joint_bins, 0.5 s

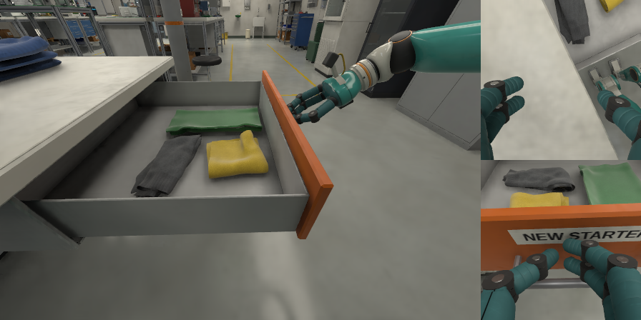R joints 70 52 -48 67 123 -64 3, 575 -129 724, -3 82 -58, 100 5 1, 4, tips 0 -11 145, 12 10 146, -12 10 147. L joints 110 100 -58 136 -68 93 -53, 364 268 981, 9 0 -100, -47 -88 -4, 79, tips 0 49 145, 12 -47 146, -12 -48 147. Torso joints 384. Base. Head 0 40. Camera 180 0 917, 77 0 -64, 0 -100 0

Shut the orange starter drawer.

128 127 127 130 126 130 131 8 128 128 128 128 128 128 128 128 128 128 128 128 128 128 128 128 162 128 128 128 128 128 128 128 128 128 128 128 128 128 128 128
